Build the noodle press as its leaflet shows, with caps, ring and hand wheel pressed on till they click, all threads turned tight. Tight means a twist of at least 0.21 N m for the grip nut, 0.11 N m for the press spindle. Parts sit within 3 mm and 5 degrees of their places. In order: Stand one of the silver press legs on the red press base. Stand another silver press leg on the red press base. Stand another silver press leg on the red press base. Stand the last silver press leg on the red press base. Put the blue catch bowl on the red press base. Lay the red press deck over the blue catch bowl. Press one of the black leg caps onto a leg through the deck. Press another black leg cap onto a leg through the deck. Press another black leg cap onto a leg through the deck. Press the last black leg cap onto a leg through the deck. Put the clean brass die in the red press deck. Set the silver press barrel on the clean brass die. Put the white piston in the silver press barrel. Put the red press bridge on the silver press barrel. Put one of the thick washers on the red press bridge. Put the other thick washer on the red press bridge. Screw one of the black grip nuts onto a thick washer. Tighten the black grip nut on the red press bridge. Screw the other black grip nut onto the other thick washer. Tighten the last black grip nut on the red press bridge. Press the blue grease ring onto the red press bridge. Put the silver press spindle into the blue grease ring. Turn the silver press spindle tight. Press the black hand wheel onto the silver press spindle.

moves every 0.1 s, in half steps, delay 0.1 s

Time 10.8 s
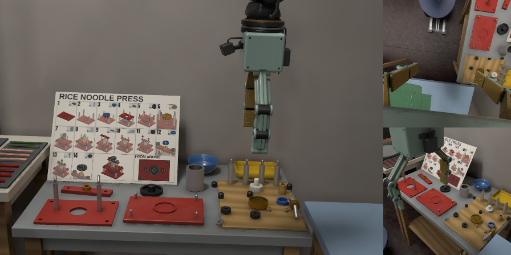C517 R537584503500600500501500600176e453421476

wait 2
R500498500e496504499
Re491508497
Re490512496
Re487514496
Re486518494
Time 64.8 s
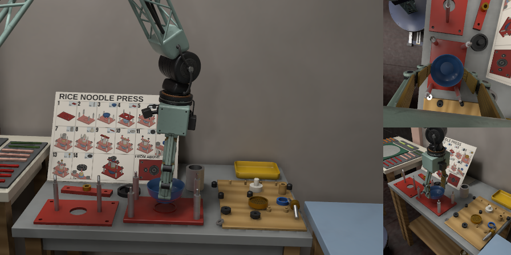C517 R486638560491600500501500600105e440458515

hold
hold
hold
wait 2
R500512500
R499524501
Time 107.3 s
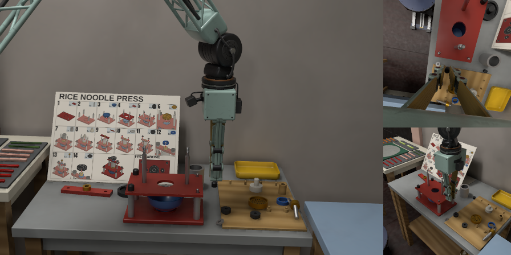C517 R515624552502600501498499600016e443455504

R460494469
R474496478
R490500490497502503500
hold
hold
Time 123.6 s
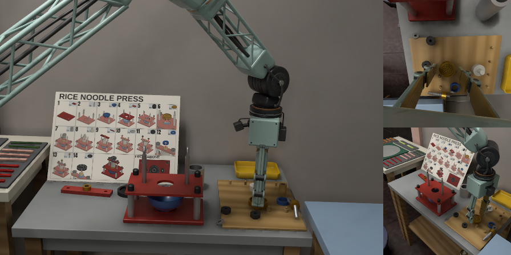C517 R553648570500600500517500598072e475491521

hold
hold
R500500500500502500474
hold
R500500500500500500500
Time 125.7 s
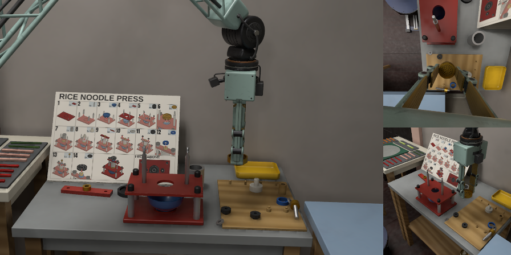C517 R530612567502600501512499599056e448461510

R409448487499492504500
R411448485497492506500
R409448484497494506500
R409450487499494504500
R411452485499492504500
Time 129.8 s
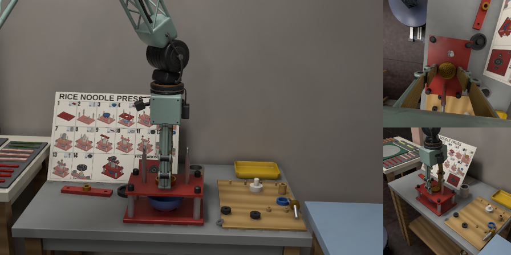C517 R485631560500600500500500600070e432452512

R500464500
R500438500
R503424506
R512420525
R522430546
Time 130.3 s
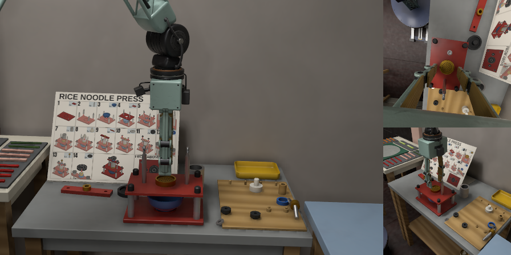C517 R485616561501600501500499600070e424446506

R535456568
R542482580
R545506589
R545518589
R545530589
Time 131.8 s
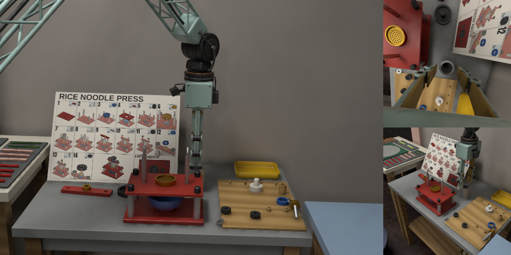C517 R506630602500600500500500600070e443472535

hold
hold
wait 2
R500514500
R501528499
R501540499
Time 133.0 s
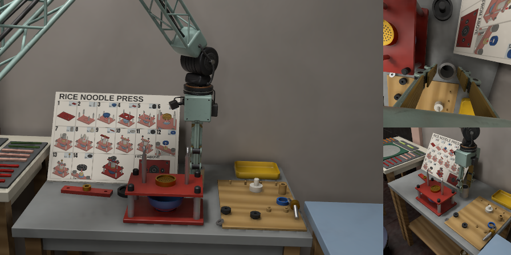C517 R506641602500600500500500600070e446477538

hold
R500500500500500500476
hold
hold
hold
hold
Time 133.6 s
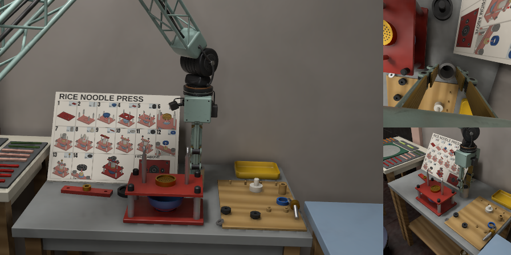C517 R506641602500600500500500600056e446477538

hold
hold
hold
R500484500
R500464500
R499436496
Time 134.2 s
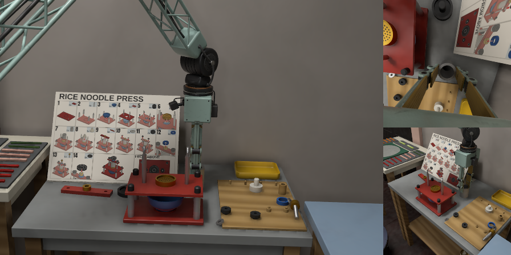C517 R506639602500600500500500600056e445476537

R496418490
R487410473
R480416458
R470432439
R463446427
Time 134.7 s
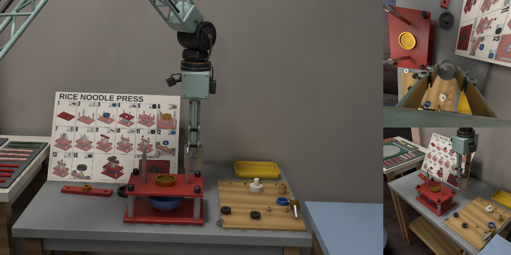C517 R503618595501600501500499600056e435460524

R460462418
R457470416
R457478413
R458480414
R464486425
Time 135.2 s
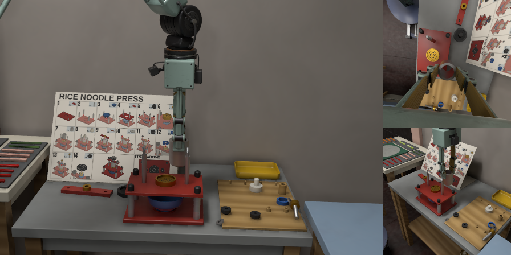C517 R491609572501600502500498600056e424446507

R471494441
R480504461
R488510477
R496508490
hold
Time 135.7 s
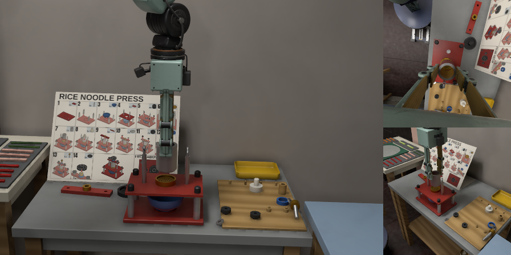C517 R485609560500600500500500600056e421443502

hold
hold
hold
hold
hold
R499512501
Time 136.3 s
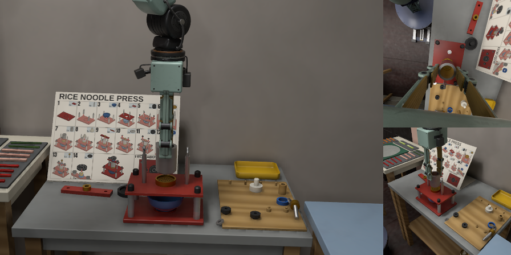C517 R485609560500600500500500600056e421443502

R499526501
R500528500
R500520500
R500514500
R500512500
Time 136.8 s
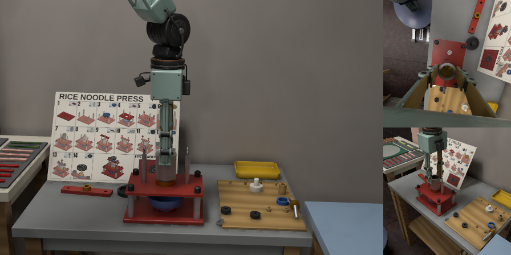C517 R485615560500600500500500600056e424446505

hold
hold
R500504500500500500514
hold
hold
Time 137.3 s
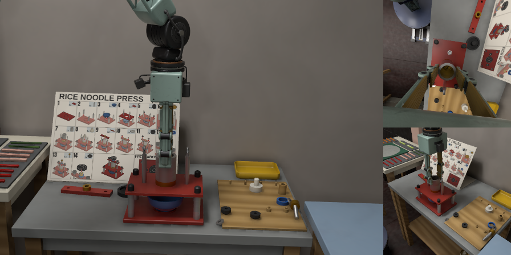C517 R485616560500600500500500600068e424446506

hold
R500498500
hold
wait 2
R500482500
R501458501500500500464
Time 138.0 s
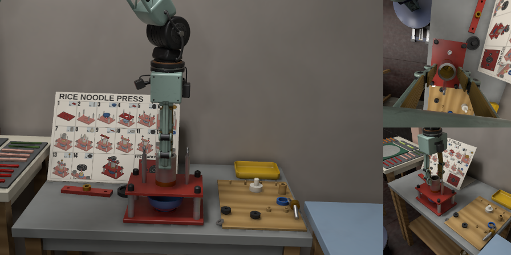C517 R485616560500600500500500600070e424446505

R507430504
R517418511
R543432525
R570462540
R587496549
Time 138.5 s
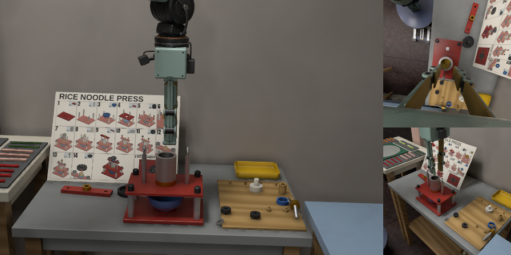C517 R492598564500600500500500600034e422444502

R591520550
R595536554
R594540553
R592538551
R592540551
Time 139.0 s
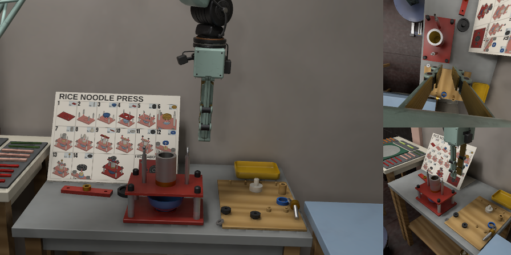C517 R516604578498600499500501600034e442460515

R594540553
R592542551
R591544550
R588552550
R580566545
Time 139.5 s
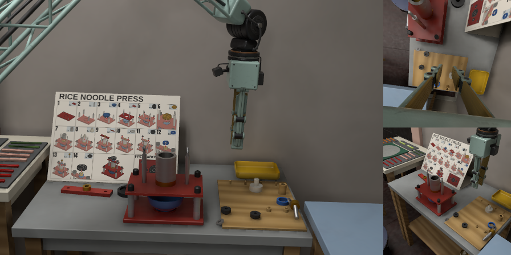C517 R541614591498600499500501600034e461482527

R568578539
R548580528
R528574517
R513556507
R506538503
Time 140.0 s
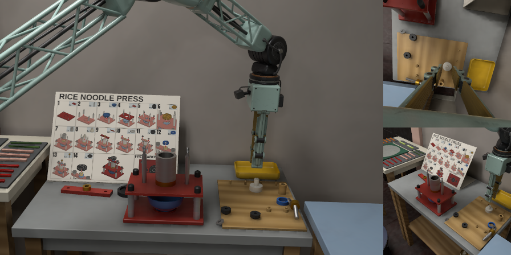C517 R554633599498600499500501600034e472499534

R503520500
hold
hold
hold
hold
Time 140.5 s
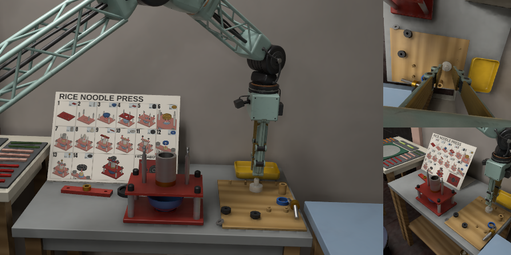C517 R555637599500600500500500600034e472499534

hold
hold
R499518499
R500532497
R500536497
R501526499
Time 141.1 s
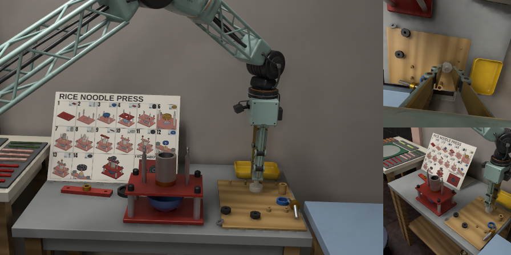C517 R555643598500600500500500600034e473501535

R500516500
hold
hold
R500500500500500500473
hold
hold
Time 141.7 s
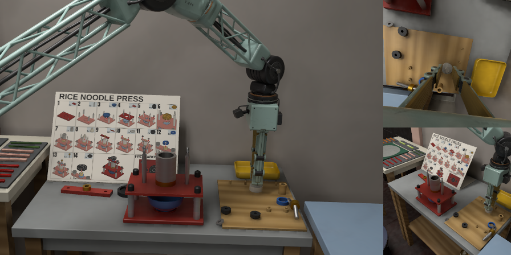C517 R555645598500600500500500600034e473502535

hold
hold
hold
hold
hold
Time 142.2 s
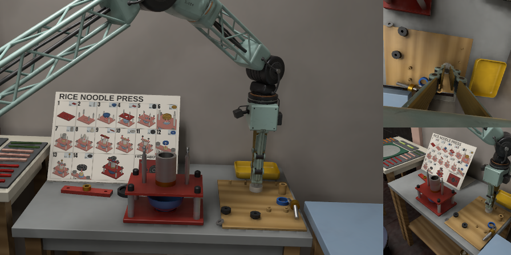C517 R555645598500600500500500600014e473502535

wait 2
R500480500
R499460499
R489432494
R477418489
R459410476
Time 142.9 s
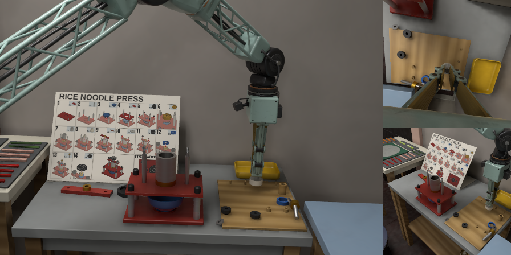C517 R553634598500600500500500600014e469493532

R445418468
R432430461
R423440458
R418448456
R416450454
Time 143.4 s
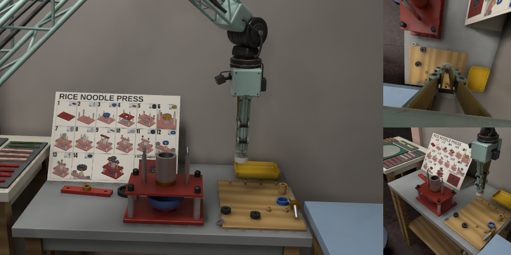C517 R536614588502600501500499600014e452470522

R416452451
R418454453
R418452453
R415452453
R416454454
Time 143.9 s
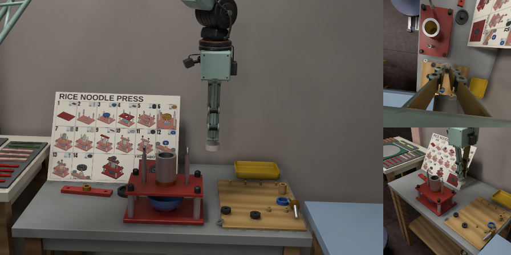C517 R513601575502600501500499600014e433451509

R416456454
R415460453
R418472453
R430500460
R449524472
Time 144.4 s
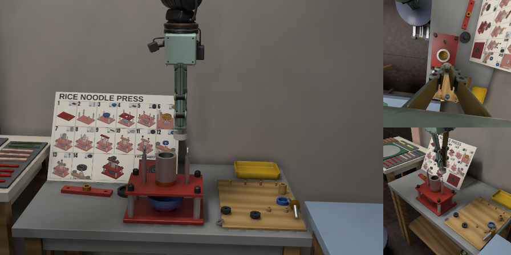C517 R490591563502600501500499600014e415439497

R472534486
R489528494
R499518499
hold
hold
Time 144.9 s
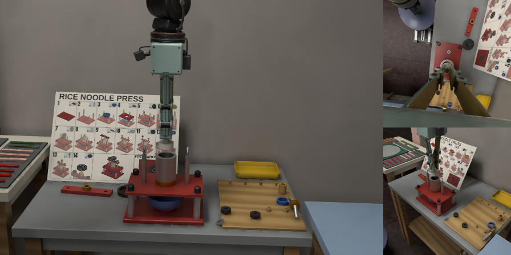C517 R485598560500600500500500600014e416440498

hold
hold
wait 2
R500514500
R500526500499500501500
R500528500
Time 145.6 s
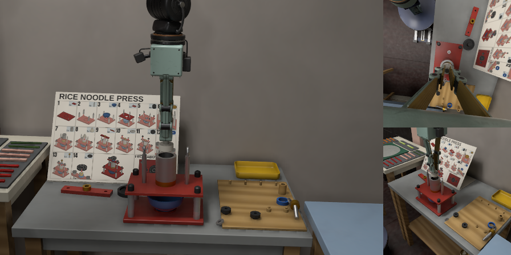C517 R485601560499600499500501600014e418441499

R500520500
hold
hold
R500498500
hold
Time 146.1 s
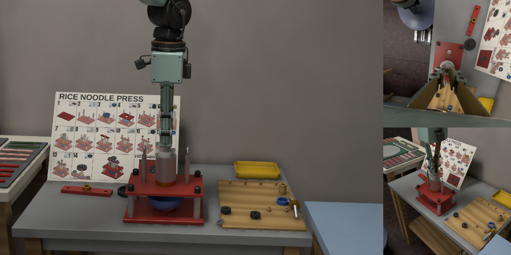C517 R485603560499600499500501600014e419442500

R500502500
R500510500
R500520500
R500524500
R500522500
R500518500
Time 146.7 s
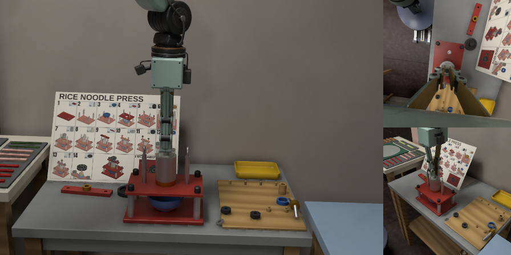C517 R485608560499600499500501600014e421443502

R500512500
hold
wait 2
R500500500500500500516
hold
hold
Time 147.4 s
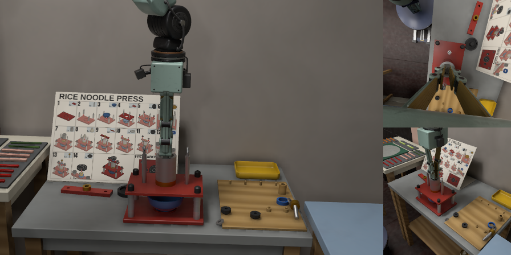C517 R485610560499600499500501600014e422444503

hold
hold
hold
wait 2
R499484501500500500518
R496464501
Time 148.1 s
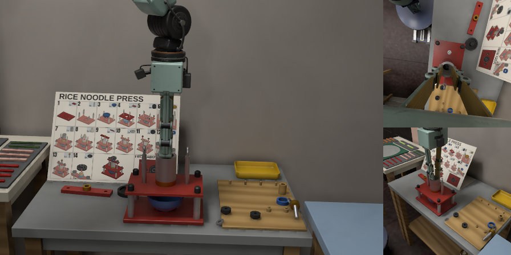C517 R485609560499600499500501600030e421444503

R486444506500502500500
R470440513
R445458525500504500500
R425486533500504500500
R414514539499504501500
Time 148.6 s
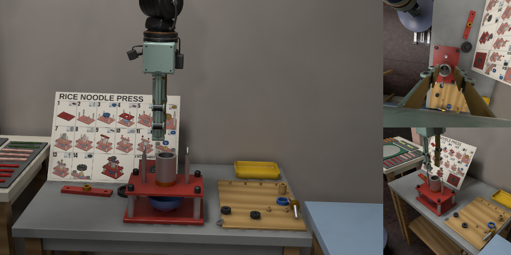C517 R476597564500600500503500600048e410438499

R413530538500506503500
R414540539501506501500
R414542536501504501500
R414542539503504503500
R414542539501504504500
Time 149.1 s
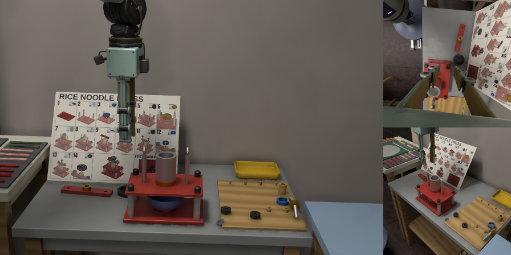C517 R452606575501600499507501600048e402439508

R414544536501504504500
R417548536503506503500
R425558533
R434570530503504503500
R448582525
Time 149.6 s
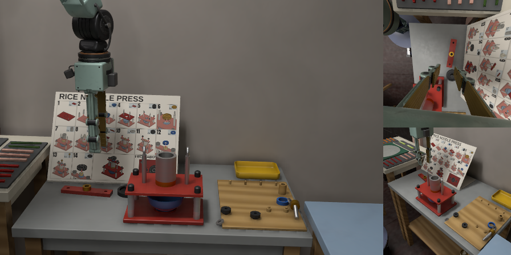C517 R430619585502600499512501599048e396444521

R462586516
R480582509
R493568501
R499550499503502503500
R501532499
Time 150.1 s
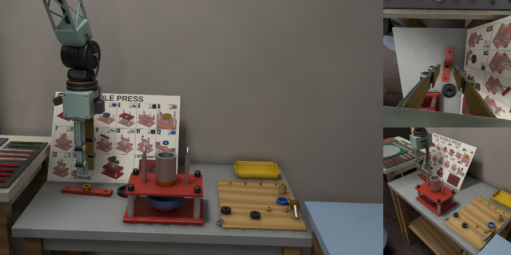C517 R423640588501600499513501599048e400453536

R501514499
hold
hold
hold
hold
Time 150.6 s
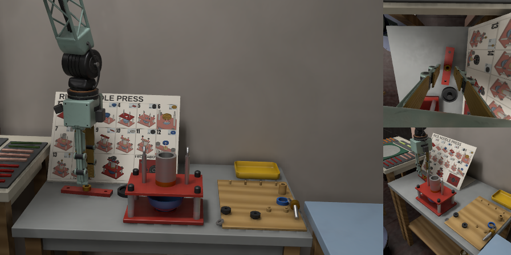C517 R423643588500600500514500599048e401454537

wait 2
R500512503
R500526503
R500536503
R500538500
R500532500
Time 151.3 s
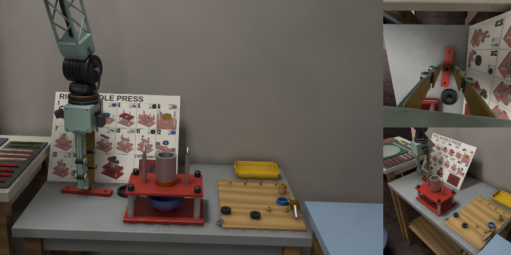C517 R423649588500600500514500599048e403459543

R500522500
hold
R500504500
hold
R500500500500500500472
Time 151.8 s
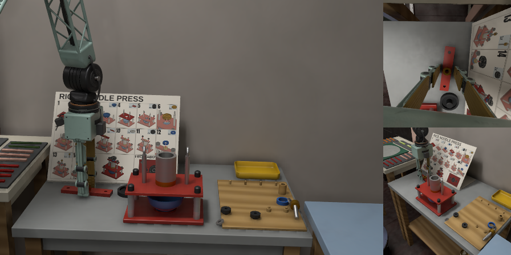C517 R423653588500600500514500599048e404460545

hold
hold
hold
hold
hold
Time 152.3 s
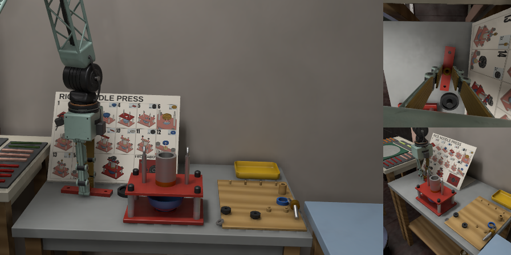C517 R423653588500600500514500599031e404460545

hold
hold
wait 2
R500482500
R500462500
R503434497
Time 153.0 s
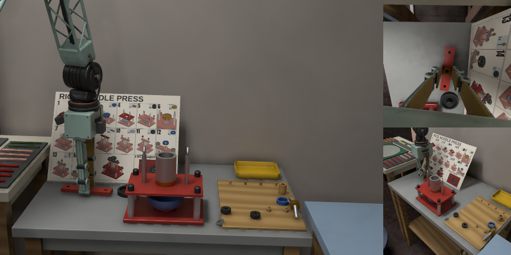C517 R423649588500600500514500599031e403458542

R508416497
R523404488499498501500
R538408484
R554418477499498501500
R563426473499496499500
